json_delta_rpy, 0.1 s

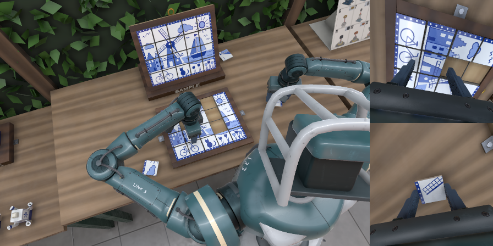R 326 -273 42, 0 0 -100, 57 82 0, 54. L 360 107 49, -1 0 -100, 99 -14 -1, 69. Base. Camera 37 261 864, 40 -17 -90, -46 -89 -4

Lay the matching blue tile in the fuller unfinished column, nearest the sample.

{"right": {"position": {"x": 7.9, "y": 19.3, "z": 4.6}, "rotation": {"roll": 0.0, "pitch": 0.0, "yaw": 6.2}, "grip": 0.42}, "left": {"position": {"x": -2.4, "y": 10.1, "z": 2.5}, "rotation": {"roll": 0.0, "pitch": 0.0, "yaw": 3.6}}}
